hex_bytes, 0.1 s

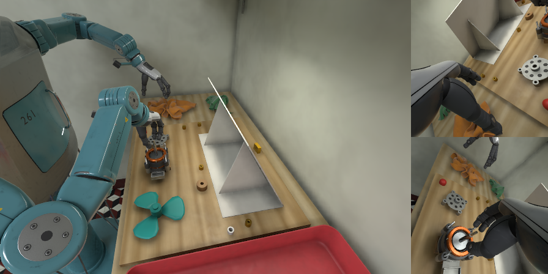R -171 398 516, 1 100 2, 32 -2 95, 32, tips 15 23 124, 23 70 126, 6 71 125. L -224 376 828, 0 100 0, -98 0 20, 94, tips 15 8 124, 24 -101 125, 6 -101 125. Base. Camera 547, 0 60 80, 100 -1 0

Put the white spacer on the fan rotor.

7527817B17F27F7881A91800800800800800800800800800800800800800800800063800800800800800800800800800800800800
